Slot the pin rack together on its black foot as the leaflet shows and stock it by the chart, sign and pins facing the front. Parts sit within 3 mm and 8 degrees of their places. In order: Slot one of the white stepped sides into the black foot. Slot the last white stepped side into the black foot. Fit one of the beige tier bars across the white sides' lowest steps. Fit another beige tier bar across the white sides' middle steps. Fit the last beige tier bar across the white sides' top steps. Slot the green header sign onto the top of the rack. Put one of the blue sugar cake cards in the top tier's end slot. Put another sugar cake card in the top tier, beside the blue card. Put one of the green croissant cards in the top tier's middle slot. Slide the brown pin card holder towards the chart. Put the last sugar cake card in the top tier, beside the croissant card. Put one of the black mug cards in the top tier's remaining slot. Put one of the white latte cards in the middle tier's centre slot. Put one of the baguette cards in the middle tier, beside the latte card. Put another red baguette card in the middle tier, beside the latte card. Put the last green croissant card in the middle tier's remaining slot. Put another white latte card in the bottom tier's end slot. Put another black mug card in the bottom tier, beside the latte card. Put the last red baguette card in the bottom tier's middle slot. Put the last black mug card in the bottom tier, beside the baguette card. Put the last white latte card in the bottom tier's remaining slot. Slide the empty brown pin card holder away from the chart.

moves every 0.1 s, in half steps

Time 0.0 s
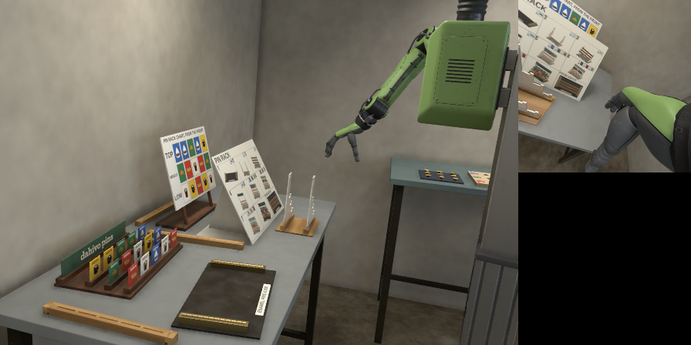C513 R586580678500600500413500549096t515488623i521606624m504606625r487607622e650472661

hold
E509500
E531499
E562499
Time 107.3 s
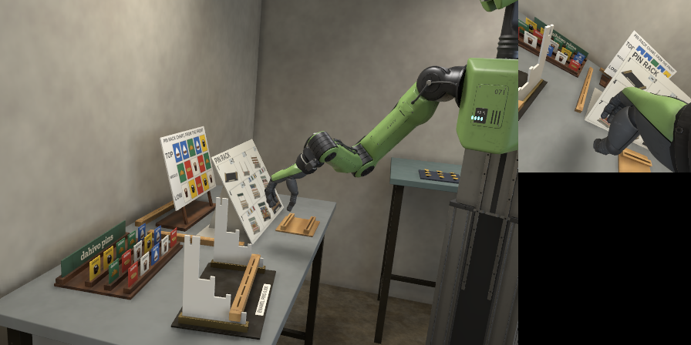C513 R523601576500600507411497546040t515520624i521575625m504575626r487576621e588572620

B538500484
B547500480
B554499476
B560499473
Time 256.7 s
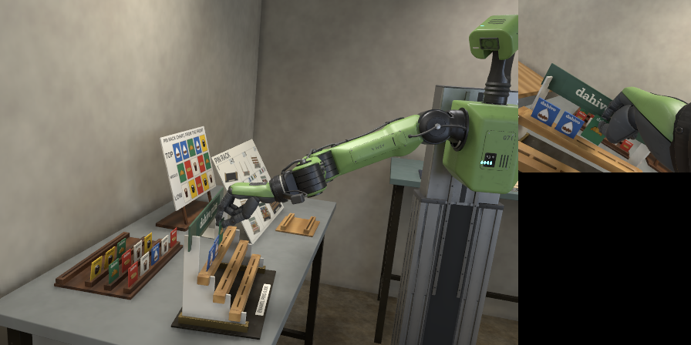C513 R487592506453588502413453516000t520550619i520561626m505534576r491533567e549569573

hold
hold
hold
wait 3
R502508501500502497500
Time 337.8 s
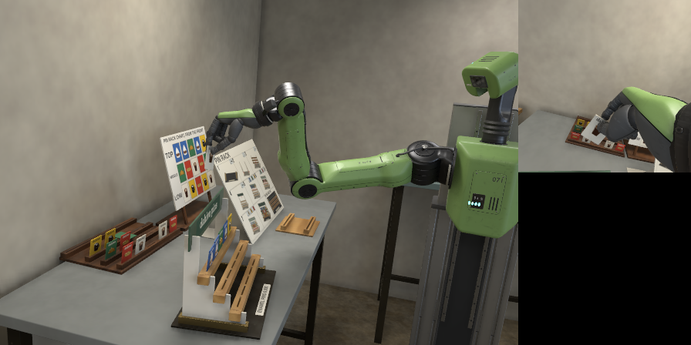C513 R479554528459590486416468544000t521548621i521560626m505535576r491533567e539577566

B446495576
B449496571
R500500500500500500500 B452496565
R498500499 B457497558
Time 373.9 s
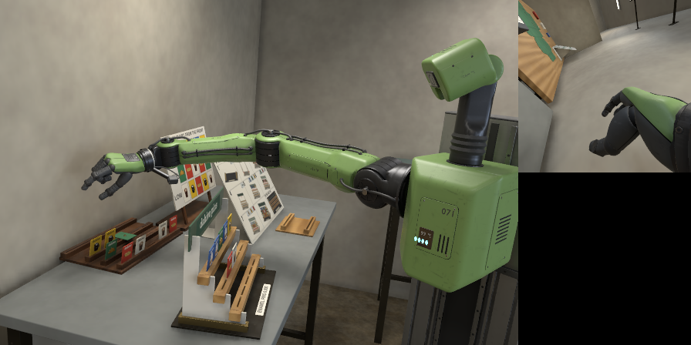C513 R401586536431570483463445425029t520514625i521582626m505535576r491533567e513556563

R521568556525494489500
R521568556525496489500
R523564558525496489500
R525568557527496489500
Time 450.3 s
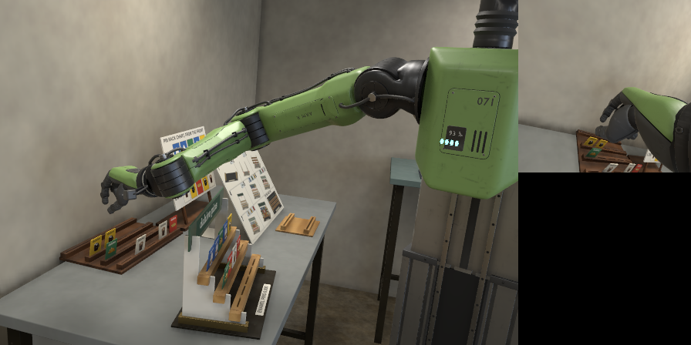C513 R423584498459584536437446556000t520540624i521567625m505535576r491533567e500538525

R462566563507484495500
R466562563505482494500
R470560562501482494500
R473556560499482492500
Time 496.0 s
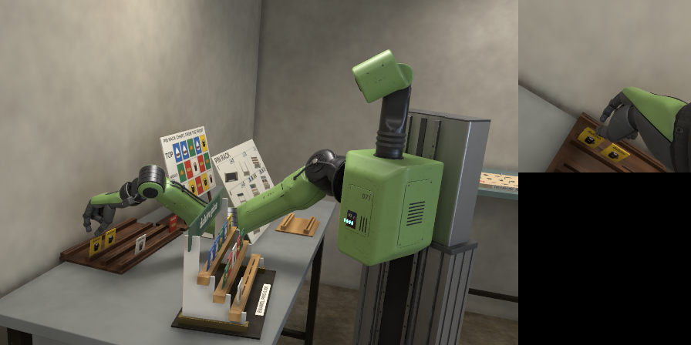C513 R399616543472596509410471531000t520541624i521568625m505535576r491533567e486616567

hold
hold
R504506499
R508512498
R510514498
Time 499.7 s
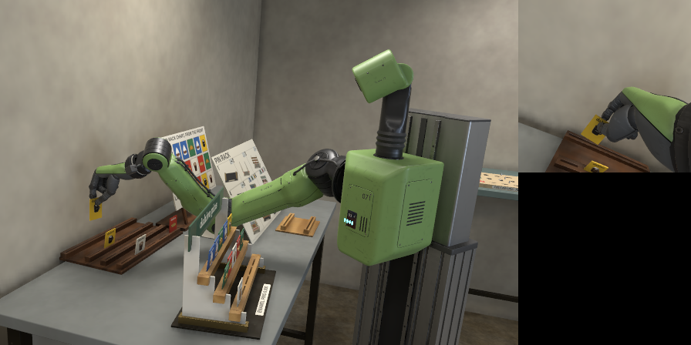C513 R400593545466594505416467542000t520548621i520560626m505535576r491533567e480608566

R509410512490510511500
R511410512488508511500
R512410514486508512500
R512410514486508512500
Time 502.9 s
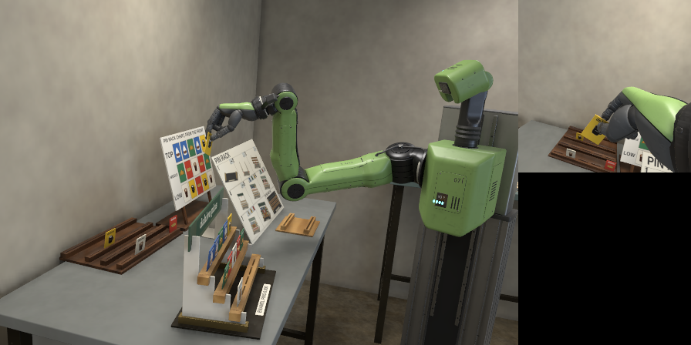C513 R474551561452584475415463537000t520548621i520560626m505535576r491533567e533587590

B497500505
B497500513
B494500524
B490499535
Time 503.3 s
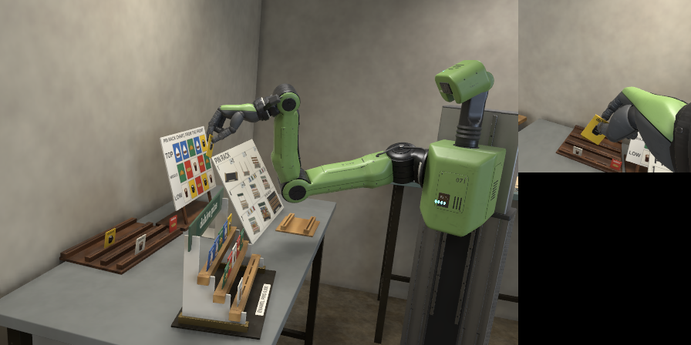C513 R476551553454584473413463533000t520548621i520560626m505535576r491533567e534587587

R504496500 B487499545
B484499553
R500500498 B482499561
R502500498 B480498567
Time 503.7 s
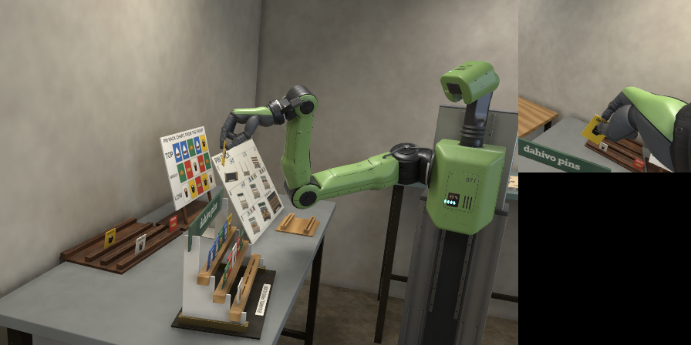C513 R487551528459584465409463518000t520548621i520560626m505535576r491533567e538587573

R502500498 B479498572
B478498575
B477498576
B476498577
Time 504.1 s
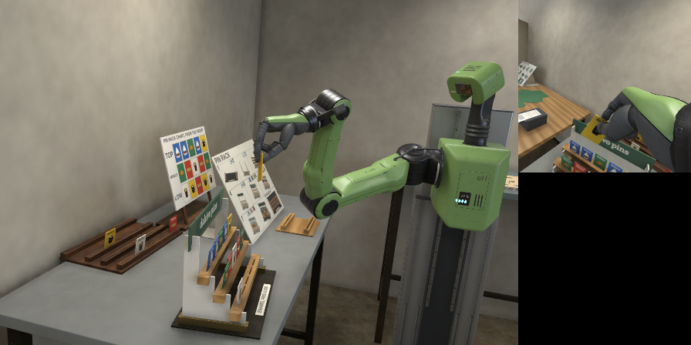C513 R510551498468584457407463496000t520548621i520560626m505535576r491533567e549587553

B477498576
B478498574
B480498569
B482498563
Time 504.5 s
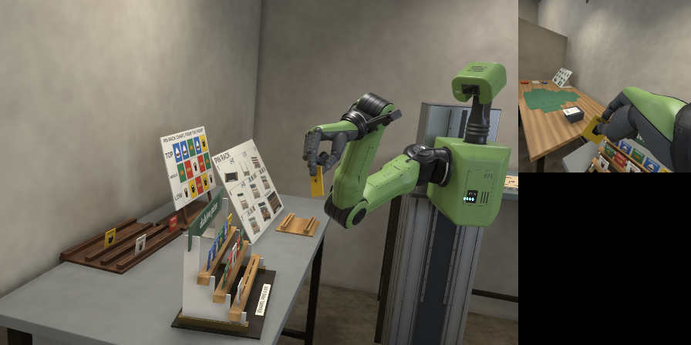C513 R537551475478584451410463476000t520548621i520560626m505535576r491533567e564587537

B484499555
B486499547
B489499538
R500498500 B492499529
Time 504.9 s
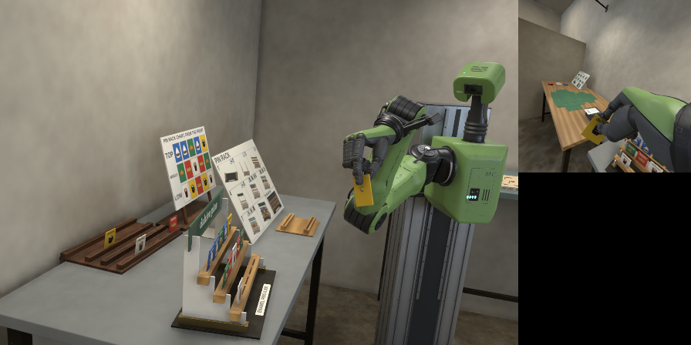C513 R556551465485584448414463464000t520548621i520560626m505535576r491533567e575587529

B495499518
R497500500
hold
R498500501
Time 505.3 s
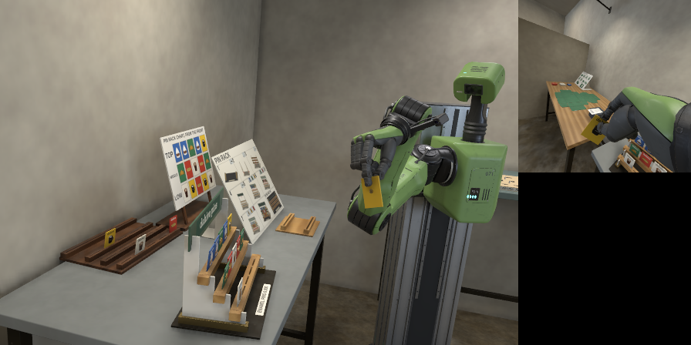C513 R558551463486584448415463463000t520548621i520560626m505535576r491533567e577587528

hold
hold
R483518504504506499500 B500500500
R462540509507514499500
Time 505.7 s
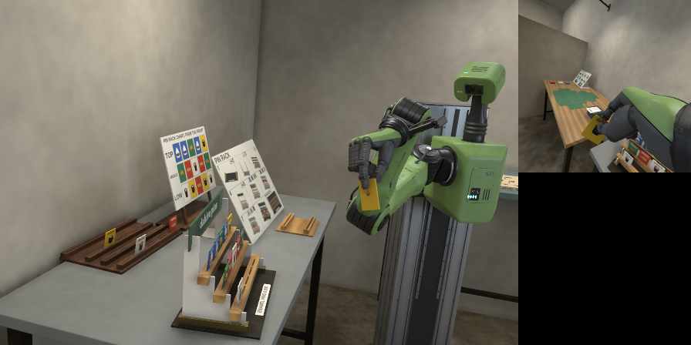C513 R556553464485586451414464465000t520548621i520560626m505535576r491533567e576587528

R446554514509520498500
R439560518510522497500
R439564521511524498500
R439564524511524498500
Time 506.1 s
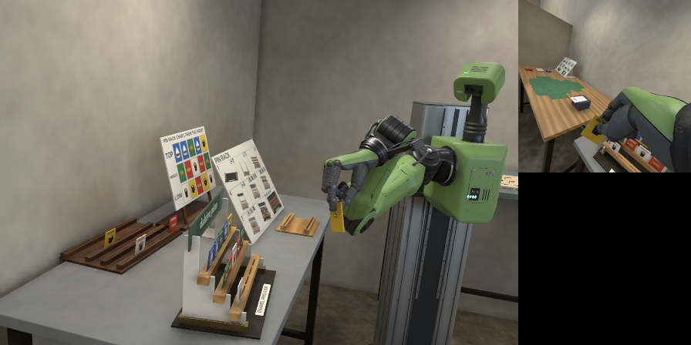C513 R543567468479589460408468477000t520548621i520560626m505535576r491533567e569591536

R437564525511524501500
R438564527511524501500
R440564528511524501500
R441562530511524501500
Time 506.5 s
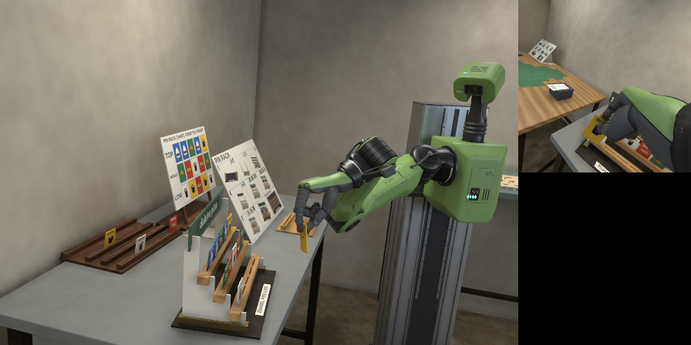C513 R529581474472592472405469491000t520548621i520560626m505535576r491533567e563593545

R441562532511524501500
R442564534511524501500
R443564536510524502500
R442562537508522503500
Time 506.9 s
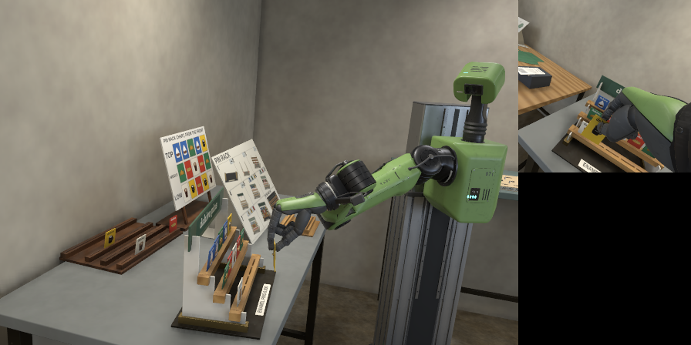C513 R516595482468593485405468506000t520548621i520560626m505535576r491533567e559595553

R443562538508520503500
R446560539508520503500
R452554530508514503500
R460544521505508503500
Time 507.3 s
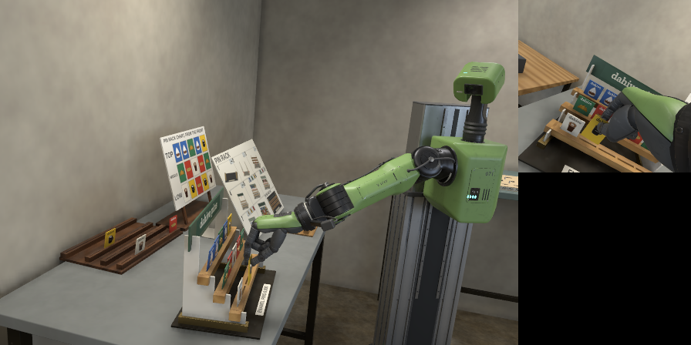C513 R504608490464593495407465515000t520548621i520560626m505535576r491533567e557596558

R478524511
R493506504
R500498500500500500500
hold
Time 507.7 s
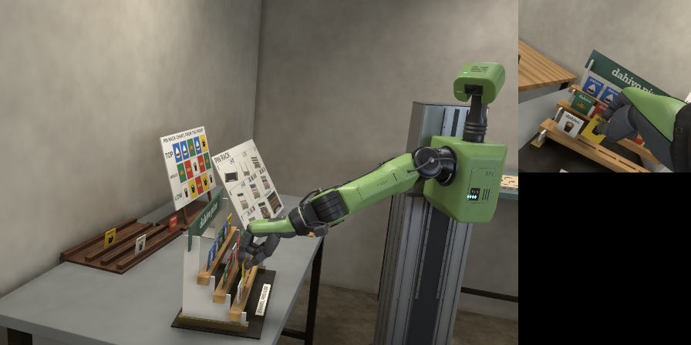C513 R502610491464593495408465516000t520548621i520560626m505535576r491533567e556596559

R501502502
R503508500
R502514499
R502512499
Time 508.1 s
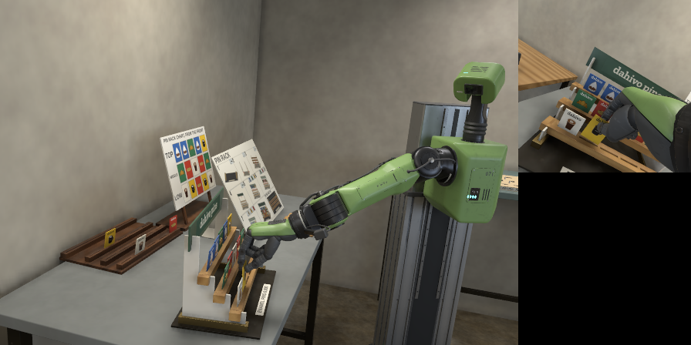C513 R502612490464593495408465516000t520548621i520560626m505535576r491533567e556596559

R500508500
R501506502
R501504502
R501502502
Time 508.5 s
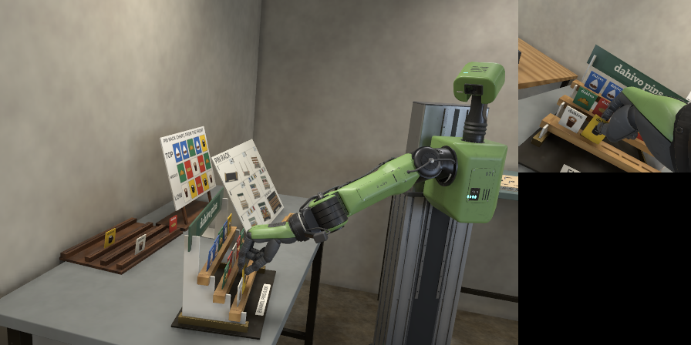C513 R502613491464593496408465516000t520548621i520560626m505535576r491533567e557597560

R500500503501500502500
R500502503
R501504502
R502508499
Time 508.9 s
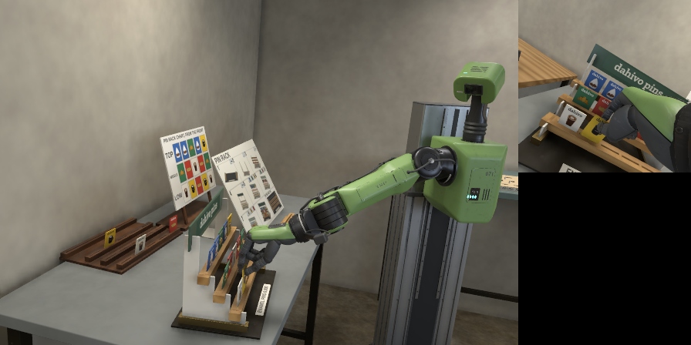C513 R502614491463593496408464516000t520548621i520560626m505535576r491533567e556597560

R503508497
R502506499
R502504499500500500500
hold
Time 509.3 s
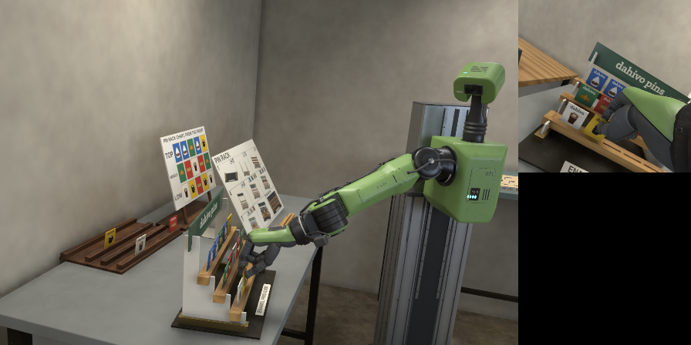C513 R503615491463593496408464516000t520548621i520560626m505535576r491533567e557598560

hold
R500500500
hold
Rt501492503i500508500
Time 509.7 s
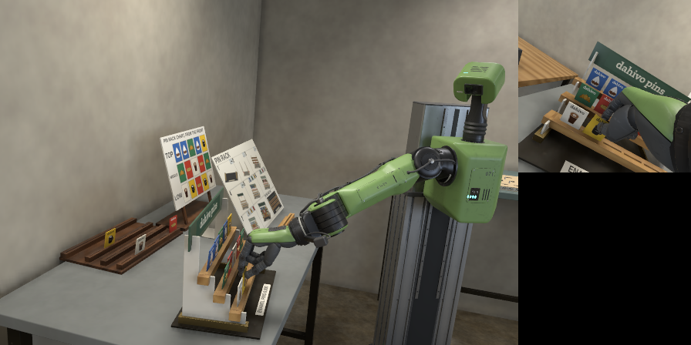C513 R503615491463593496408464516000t520548621i520560626m505535576r491533567e557598560

Rt502487505
Rt503482505i499508500
Rt500495501i500504500
Rt498504499i501500500
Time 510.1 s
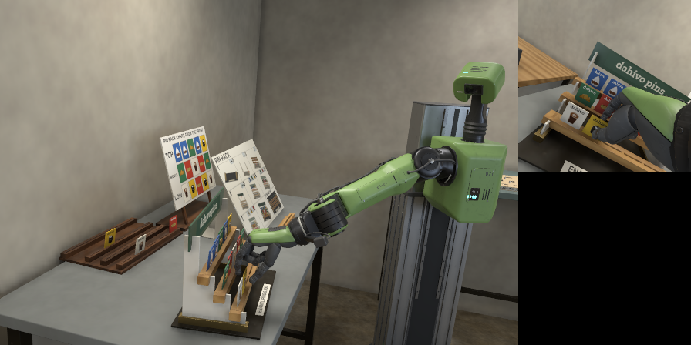C513 R503615491463593496408464516002t522534626i520569626m505535576r491533567e557598560

Rt497507498
hold
Rt499502499
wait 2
R500488500
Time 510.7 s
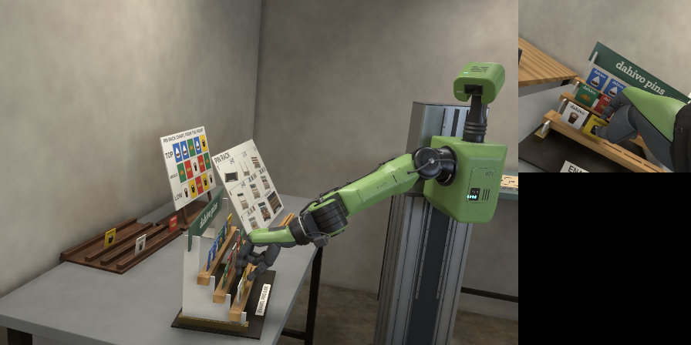C513 R503615491463593496408464516000t520540624i521567626m505535576r491533567e557598560

R500476500
R500468500
R500462497500498500500
R494442484500486506500
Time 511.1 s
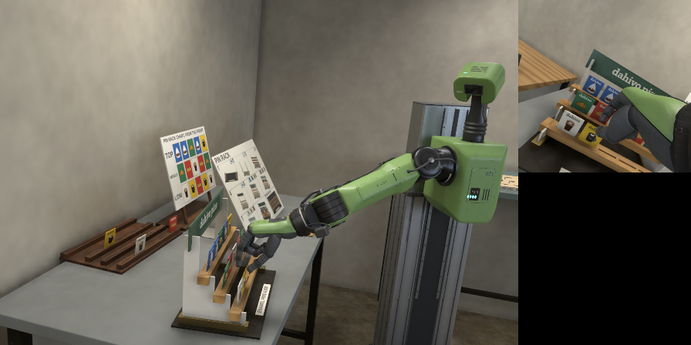C513 R502609490463593496408464515000t520540624i521567626m505535576r491533567e556596559

R488420468499474511500
R486406465499468517500
R485402468500468518500
R488400474501470523500
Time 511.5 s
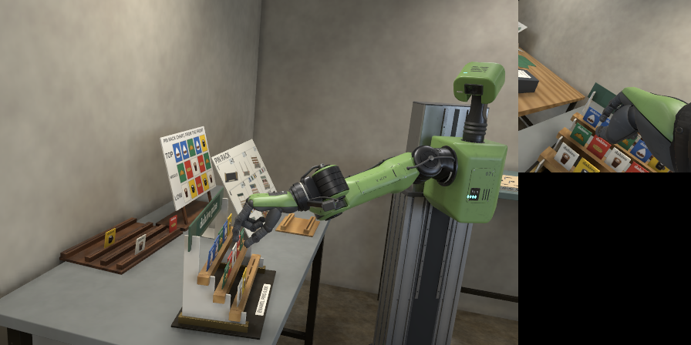C513 R499590483455589487411455496000t520540624i521567626m505535576r491533567e555590558

R489402478501472523500
R493414482500476521500
R494430490500482518500
R496460495499490511500
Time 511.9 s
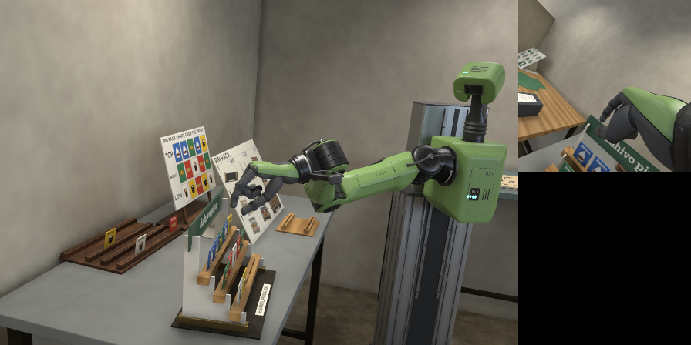C513 R497571480445581479421441480000t520540624i521567626m505535576r491533567e553584558

R500486497
hold
R500502500500500500500
hold
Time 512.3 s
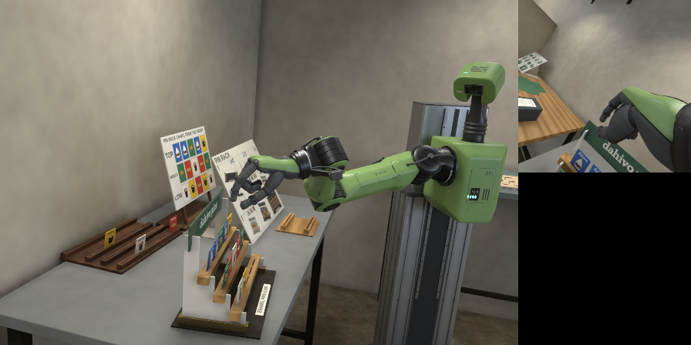C513 R497569479444580478423440479000t520540624i521567626m505535576r491533567e553584559

hold
hold
R500500500
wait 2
B501500499
B506500493
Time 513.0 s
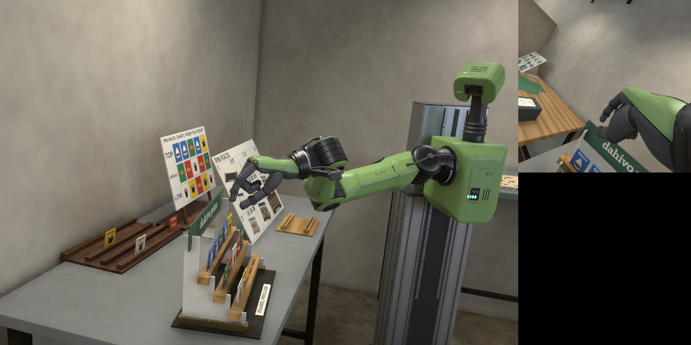C513 R496569479444580478423440480000t520540624i521567626m505535576r491533567e553584559

B516500482
B527499469
R499502496 B538499458
R497502500 B547498449
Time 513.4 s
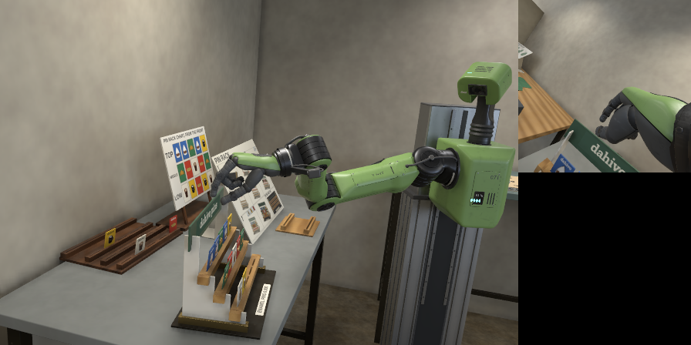C513 R484569485442580484421440488000t520540624i521567626m505535576r491533567e549584558

B555497439
B561496432
R497502500500500500500 B564496429
B565496428
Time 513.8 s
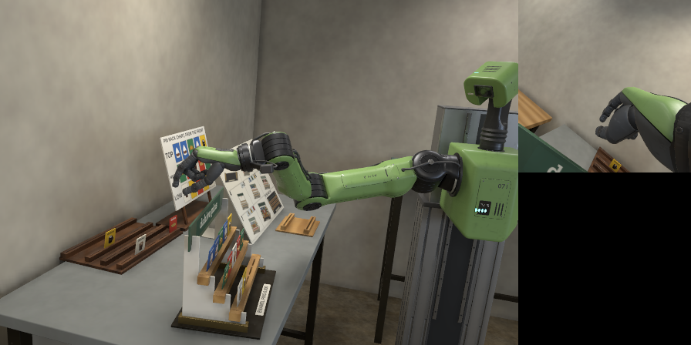C513 R461569500440580497420440505000t520540624i521567626m505535576r491533567e541584558

B565496427
B563496429
B558496435
B551497443
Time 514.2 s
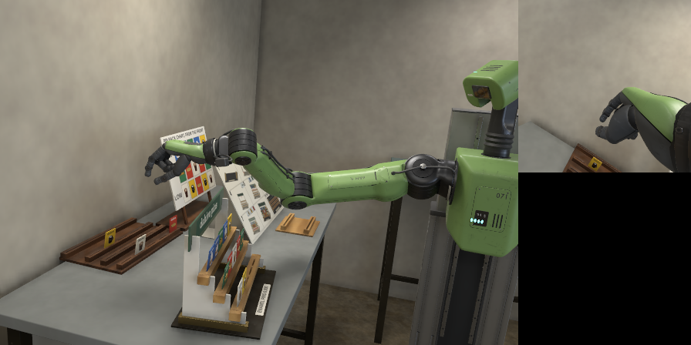C513 R443570519441580510423440521000t520540624i521567626m505535576r491533567e533584559

R503498503 B543498453
R504498501 B533498464
B522499476
R504498501 B510499489
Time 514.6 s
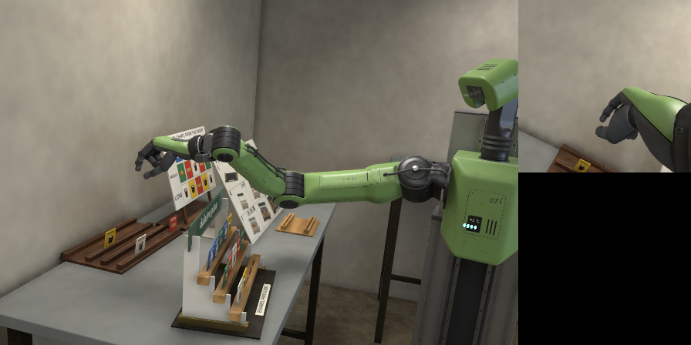C513 R435570529442580515425440529000t520540624i521567626m505535576r491533567e528584560

R504496499 B498499490
B484500477
R503496507500500500500 B472500457
R501496513 B464501443
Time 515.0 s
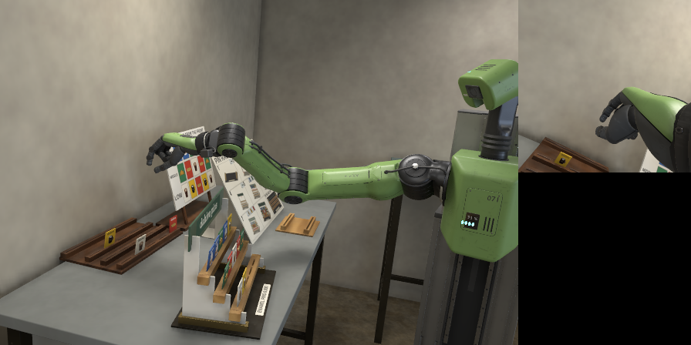C513 R440569552443580520428440534000t520540624i521567626m505535576r491533567e532584572

B463502439
B467502446
B477501463
B490500483
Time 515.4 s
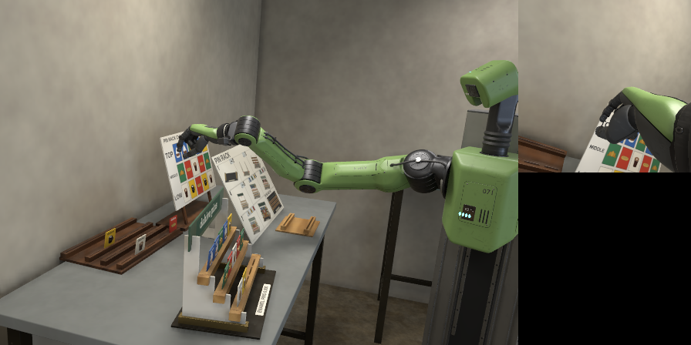C513 R451569593446580527433440544000t520540624i521567626m505535576r491533567e546584602

R498504492
R496504490
hold
hold
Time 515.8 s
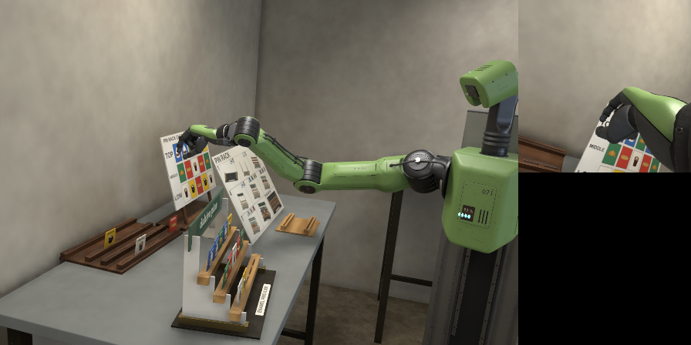C513 R450569592446580527433440544000t520540624i521567626m505535576r491533567e547584603

hold
hold
R490526498504498492500
R482554500508494486500
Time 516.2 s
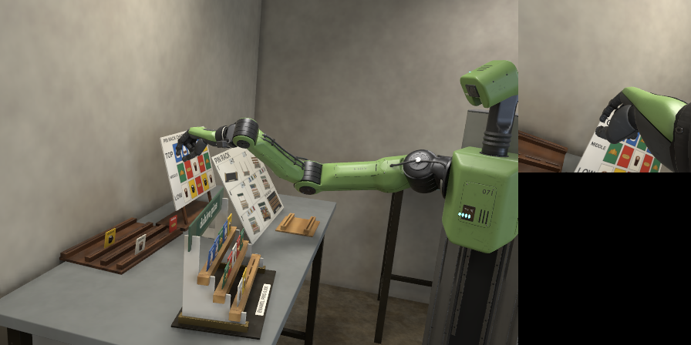C513 R449573591449581528430442541000t520540624i521567626m505535576r491533567e547585602

R476578499510494480500
R478590501513492476500
R480596500515490476500
R484596500515490478500
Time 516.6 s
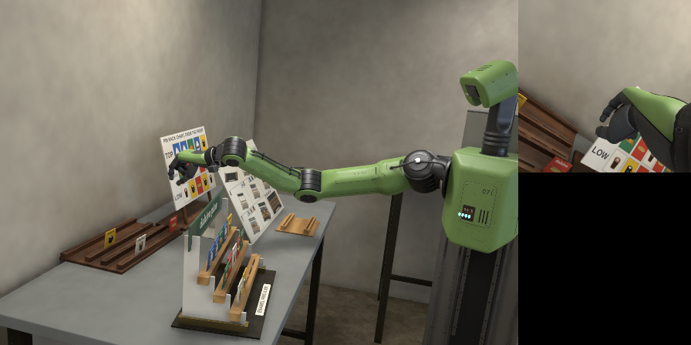C513 R445593592461586533419451531000t520540624i521567626m505535576r491533567e546590598

R490596502513490478500
R494596502513492476500
R496584502510492480500
R498566500508492484500
